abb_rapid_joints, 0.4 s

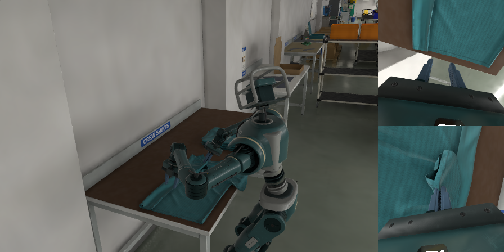R joints 52 67 -73 123 -120 48 -60, 429 -183 856, 40 42 -81, 75 37 56, 3. L joints 85 75 -80 127 -100 86 -40, 405 300 973, 26 0 -96, -96 3 -26, 40. Torso joints 379. Base. Camera -334 1490 1829, 43 -83 -37, -89 -44 -5
T_ROB_R: MoveAbsJ [51.8,66.6,-73.3,123.3,-120.2,47.6,-60.3], vmax, fine, tool0;
T_ROB_R: g_MoveTo 3.5;
T_ROB_L: MoveAbsJ [84.5,74.6,-79.9,126.8,-100.4,85.6,-39.8], vmax, fine, tool0;
T_ROB_L: g_MoveTo 39.6;
Set_torso [379.1];
Set_base [0.0,0.0,0.0];

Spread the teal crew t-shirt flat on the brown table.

T_ROB_R: MoveAbsJ [46.7,69.4,-74.0,124.9,-128.2,39.4,-58.9], vmax, fine, tool0;
T_ROB_R: g_MoveTo 6.1;
Set_base [-0.2,-0.2,0.0];
